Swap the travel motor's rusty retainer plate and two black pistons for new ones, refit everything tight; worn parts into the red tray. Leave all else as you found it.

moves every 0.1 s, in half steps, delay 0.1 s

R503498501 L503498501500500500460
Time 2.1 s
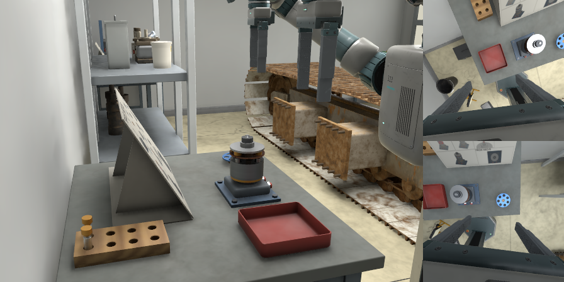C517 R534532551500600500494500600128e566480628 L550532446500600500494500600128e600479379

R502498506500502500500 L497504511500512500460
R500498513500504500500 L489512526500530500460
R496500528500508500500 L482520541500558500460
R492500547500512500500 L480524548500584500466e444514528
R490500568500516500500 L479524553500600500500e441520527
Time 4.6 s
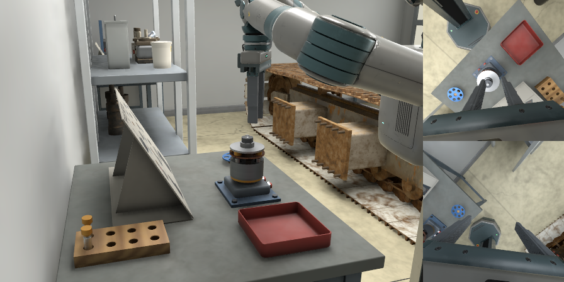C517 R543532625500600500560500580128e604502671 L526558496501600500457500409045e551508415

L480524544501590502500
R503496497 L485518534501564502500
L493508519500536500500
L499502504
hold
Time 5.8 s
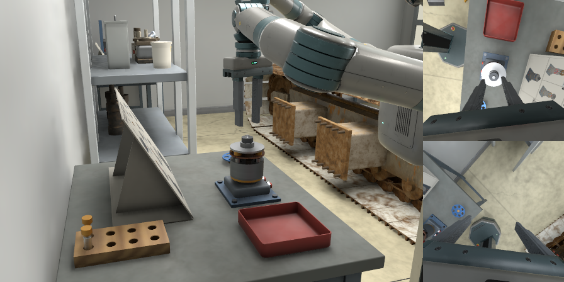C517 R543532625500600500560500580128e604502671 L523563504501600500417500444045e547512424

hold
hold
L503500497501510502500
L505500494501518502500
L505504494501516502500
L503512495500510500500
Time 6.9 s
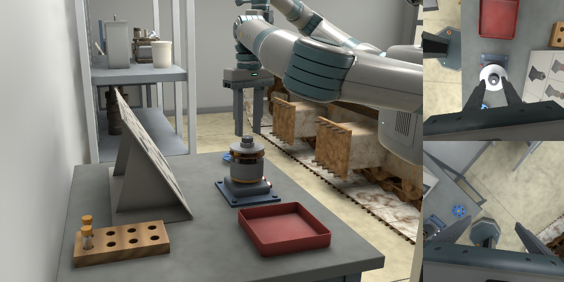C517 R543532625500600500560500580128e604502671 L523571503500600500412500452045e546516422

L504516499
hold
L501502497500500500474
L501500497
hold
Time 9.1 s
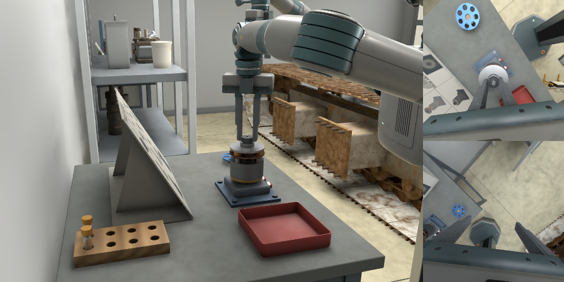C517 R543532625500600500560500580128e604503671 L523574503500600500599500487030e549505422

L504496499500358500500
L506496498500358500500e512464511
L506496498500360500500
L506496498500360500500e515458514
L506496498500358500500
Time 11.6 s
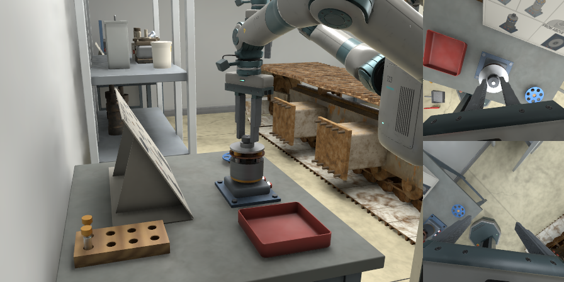C517 R543532625500600500560500580128e604502670 L523573503500600500440500580038e557485427

L504498499500636500500
L501498497500636500500e482542489
L501500497500634500500
L501500497500634500500
L504500499500634500500e484540495
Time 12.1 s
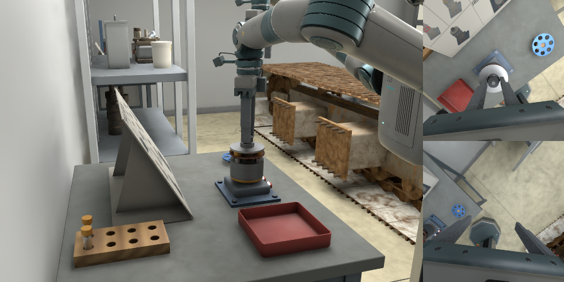C517 R543532625500600500560500580128e604502671 L523573503500600500538500592038e553494424

L503498497500636500500
L503498497500636500500e487532500
L501498497500636500500
L502498499500634500500
L502498499500634500500e489534497
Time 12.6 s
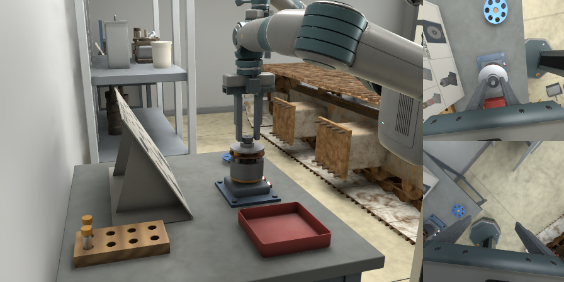C517 R543532625500600500560500580128e604502671 L523573503500600500599500514038e550502422

L501500497500636500500
L501498497500636500500e491528499
L503500497500636500500
L504498499501636502500
L504500499500636500500e492528500
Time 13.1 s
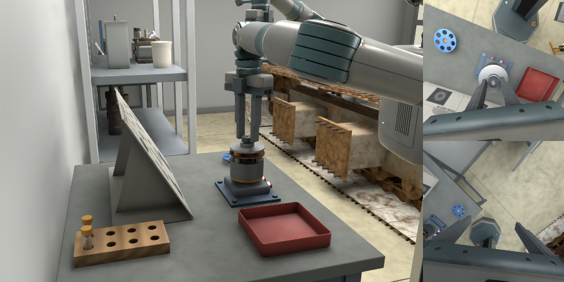C517 R543532625500600500560500580128e604502671 L523573503500600500562499422038e548509422

L502498499500634500500
L502498499500634500500
L502498499500636500500e494526500
L501498497500636500500
L503498497500628500500
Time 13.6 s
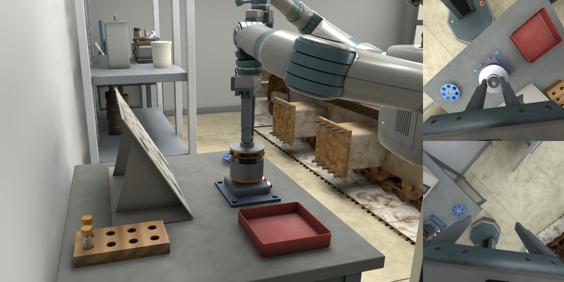C517 R543532625500600500560500580128e604502671 L523573503500600500464500407038e546515422

L503498497500588500500
L501500497500544500500
L501498497500514500500
L502498499
hold
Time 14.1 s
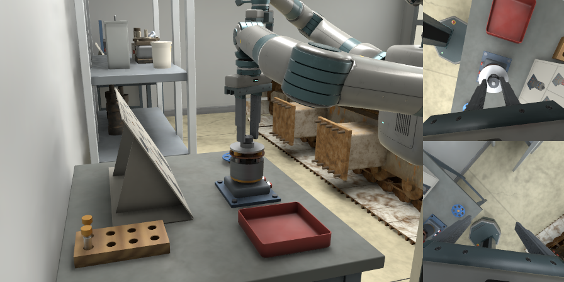C517 R543532625500600500560500580128e604502671 L523573503500600500423500436038e546519422

L504498499500500500482
hold
L504498499
hold
L504498499502492499500e501498497
L504498499502452499500e503490497
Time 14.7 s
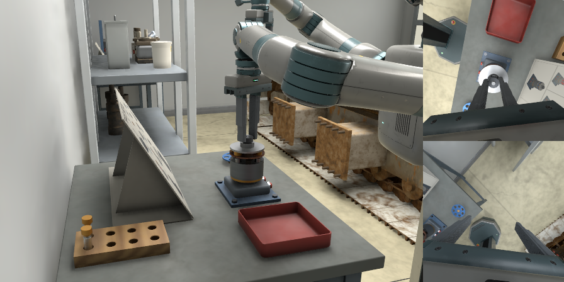C517 R543532625500600500560500580128e604502671 L523573503500600499423499436031e546518422

L504498499502408499500
L504498499500378500500
L504498499500368500500e505476503
L504498499500366500500
L504498499501364502500
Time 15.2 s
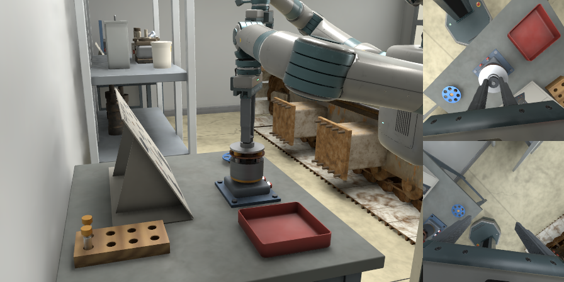C517 R543532625500600500560500580128e604502671 L523573503500600500478500403031e547515422

L504496499501364502500e506474500
L504496499500364500500
L504496499500364500500e509468501
L504496499500364500500
L504496499500364500500
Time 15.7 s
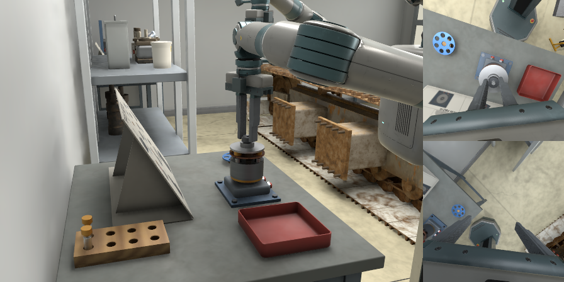C517 R543532625500600500560500580128e604502671 L523573503500600499573500432031e548509422

L504496499501362502500e509470503
L504496499501362502500
L504496499500364500500e510466505
L504496499500364500500
L504494499500364500500
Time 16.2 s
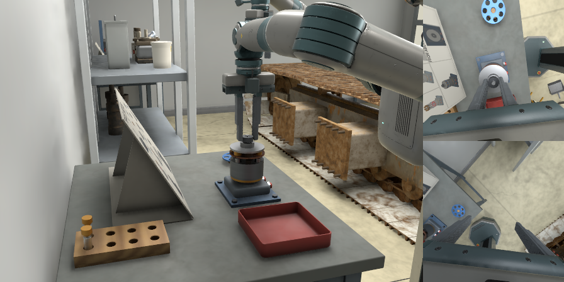C517 R543532625500600500560500580128e604502671 L523573503500600500596500529031e550502423

L504494499500364500500e513464508
L506494498500364500500
L506494498500364500500e515458514
L506494498500364500500
L506494498500364500500
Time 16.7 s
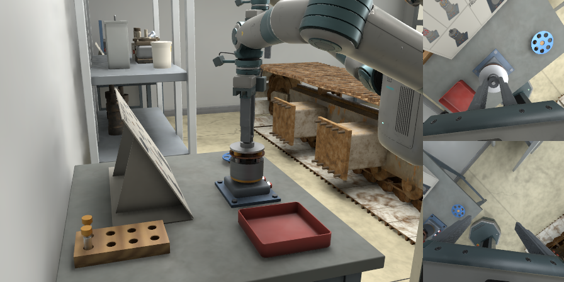C517 R543532625500600500560500580128e604502671 L523573503500600500523500597031e553494424

L506494498500364500500e517458520
L506494498500364500500
L504494499500364500500e521452527
L504494499500364500500
L504494499500372500500
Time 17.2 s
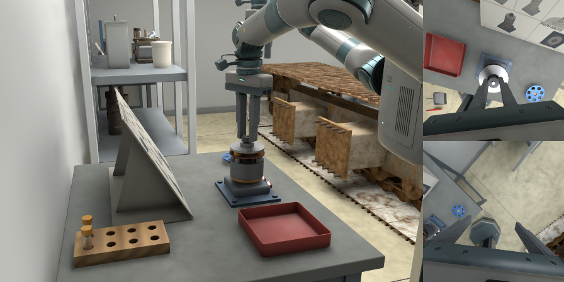C517 R543532625500600500560500580128e604502671 L523573503500600501427500568031e558484427

L504494499500410500500
L504494499500454500500
hold
hold
hold
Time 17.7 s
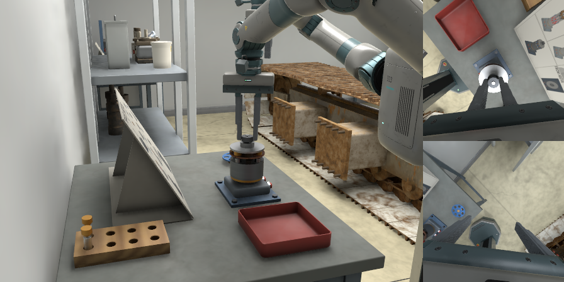C517 R543532625500600500560500580128e604502671 L523573503500600500401500514031e561478431

L504496499500504500510
L504498499500514500507
L503500497500552500500e488520495
L501502497500594500500
L501500497500622500500
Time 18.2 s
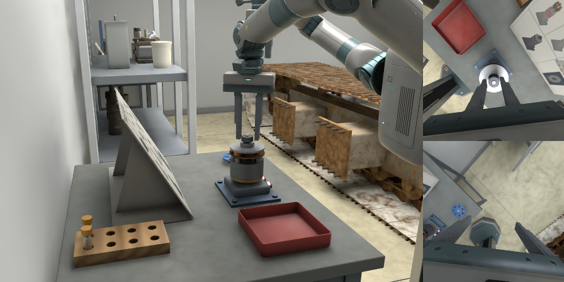C517 R543532625500600500560500580128e604502671 L523573503500600500405500532038e560479430

L501500497500632500500e476548482
L503498497500634500500
L503498497500636500500
L503498497500636500500e479544488
L501500497500636500500
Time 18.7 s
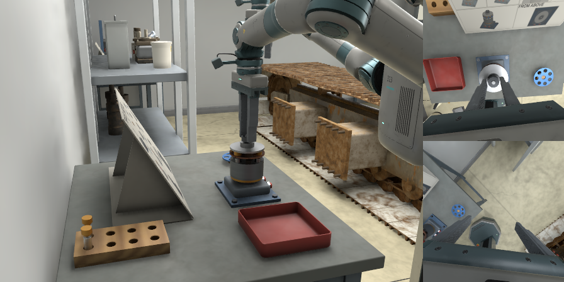C517 R543532625500600500560500580128e604502670 L523573503500600500477500597038e555489425

L502500499500636500500
L502500499500636500500e484540495
L501498497500636500500
L501498497501634502500
L503498497501634502500e486536496
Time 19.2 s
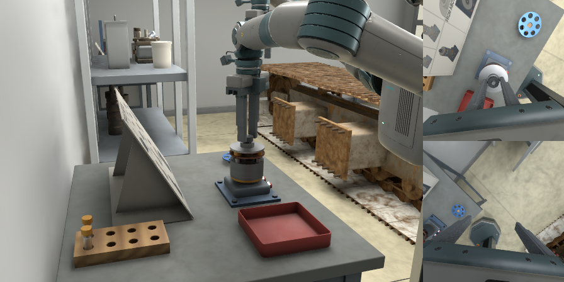C517 R543532625500600500560500580128e604502671 L523573503501600500573500569038e552498423

L503498497500636500500
L504498499498636501500
L502500499500636500500e488532502
L502500499500636500500
L501498497500636500500
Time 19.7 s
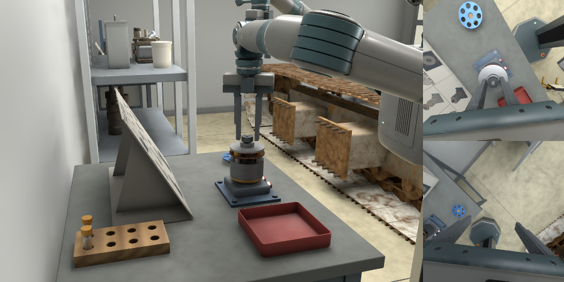C517 R543532625500600500560500580128e604502671 L523573503500600500596500472038e549506422

L503498497500634500500e492530500
L503498497500634500500
L502498499501636502500e494524500
L502498499501636502500
L502498499500636500500
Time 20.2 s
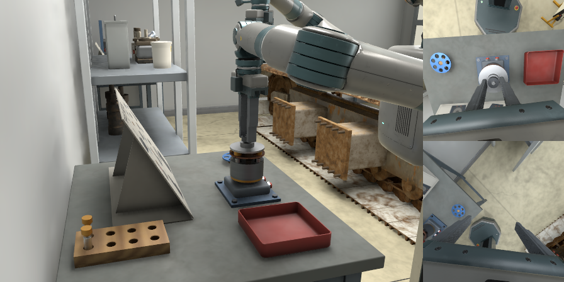C517 R543532625500600500560500580128e604502671 L523573503500600500524500403038e547512422

L503500497500634500500e492528502
L501498497500636500500
L503498497500628500500
L504498499500590500500
L502500499
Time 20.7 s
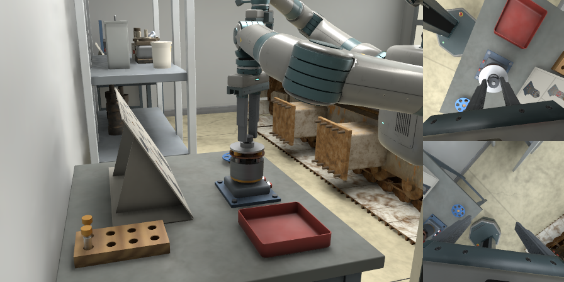C517 R543532625500600500560500580128e604502671 L523573503500600500431500428038e546517422

L501500497500514500500
L501498497
hold
L503498497500498500482
hold
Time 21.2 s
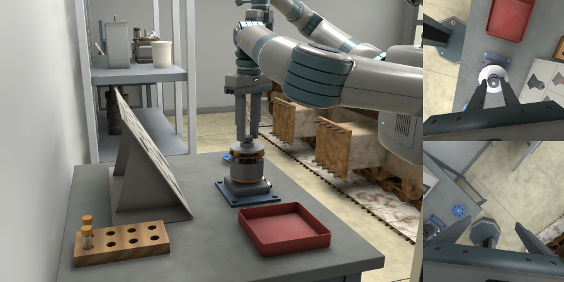C517 R543532625500600500560500580128e604502671 L523573503500600500423500436038e546519422

L502498499500500500500
L504498499
L504498499500492500500e501494502
L504498499500454500500e503486501
L504498499500410500500
L504498499500378500500
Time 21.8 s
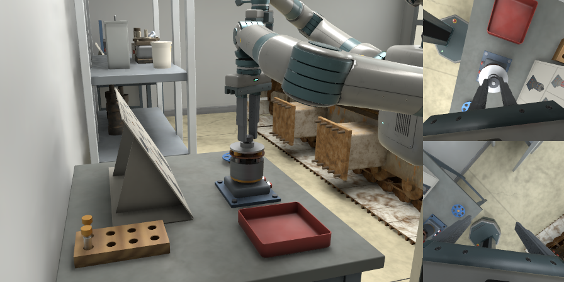C517 R543532625500600500560500580128e604502671 L523573503500600500429500430030e546518422

L502498499500366500500e504478501
L502496499500364500500
L502496499500364500500
L503496497500364500500e507474502
R501498497 L503496497500364500500
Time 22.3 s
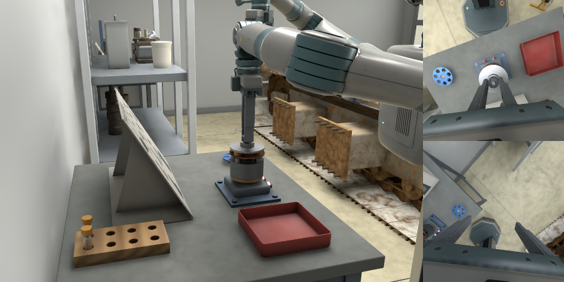C517 R543532625500600500560500580128e604502671 L523573503500600500519500402030e547513422

L503496497500364500500
L503496497500364500500e508470504
L503496497500362500500
L503496497500362500500
L503496497498364501500e509466508
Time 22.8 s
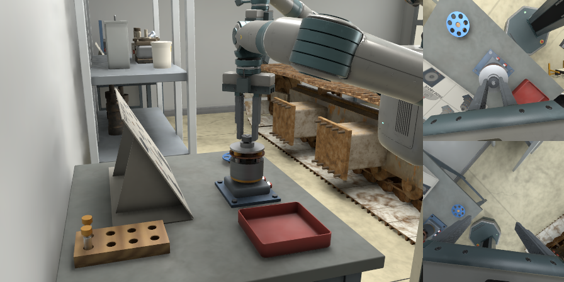C517 R543532625500600500560500580128e604502670 L523573503500600500594500467030e549506422

L503496497498364501500
L503494497498364501500
L503494497500364500500e512464511
L505494496500364500500
L505494496500364500500
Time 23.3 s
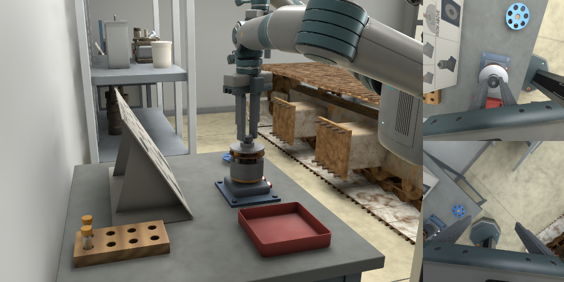C517 R543532625500600500560500580128e604502671 L523573503500600500576500565030e551499423

L505494496500362500500e513460515
L506494498500364500500
L506494498500364500500e515456521
L506494498500364500500
L506494498500364500500e518456524
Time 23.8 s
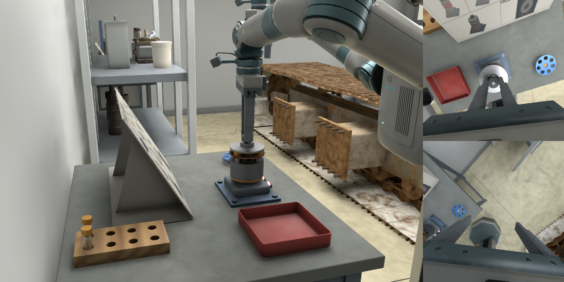C517 R543532625500600500560500580128e604502671 L523573503500600500481500598030e555490425

L506494498500364500500
L506494498500364500500e520454529
L504492499500370500500
L504492499500410500500
L504494499500454500500
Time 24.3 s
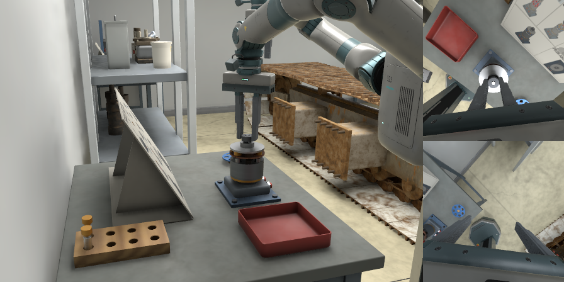C517 R543532625500600500560500580128e604502670 L523573503500600500406500534030e560480430

hold
hold
hold
L504496499500504500510
L504498499500514500507
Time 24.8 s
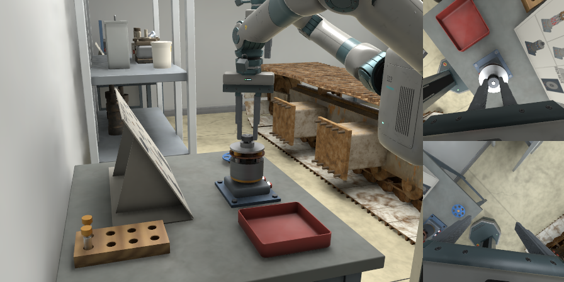C517 R543532625500600500560500580128e604502670 L523573503500600500401500514030e560478431

L504500499500552500500e487520493
L501502497500592500500
L501500497499622498500e477546480
L501500496499632498500
L503498497500636500500e478548484
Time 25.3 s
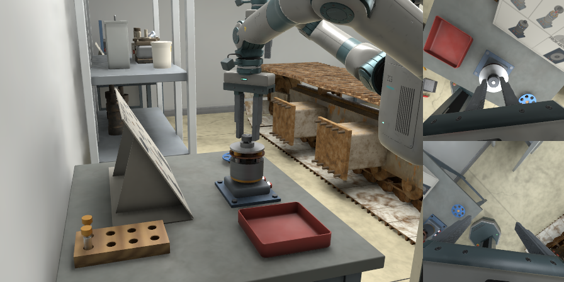C517 R543532625500600500560500580128e604502671 L523573503500600500424500565037e558483428

L504498499500636500500
L504498499500636500500e481544487
L501500497500636500500
L501500497500636500500e483540493
L501498497500634500500
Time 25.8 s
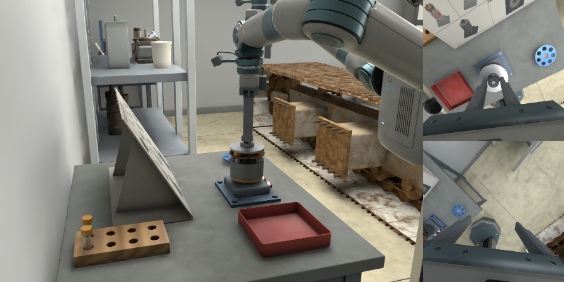C517 R543532625500600500560500580128e604502670 L523573503500600500519500598037e554493424

L502498499500634500500
L503498497500636500500e484538497
L503500497500636500500
L501498497500636500500
L504500499500636500500e487534500
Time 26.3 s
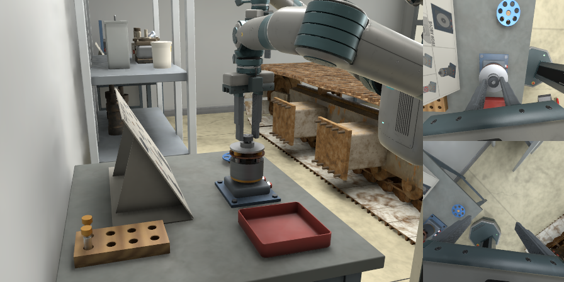C517 R543532625500600500560500580128e604502671 L523573503500600500594500534037e551501422

L502498499500636500500
L502498499500634500500
L502498499500634500500e490530501
L501498497500636500500
L503498497500636500500
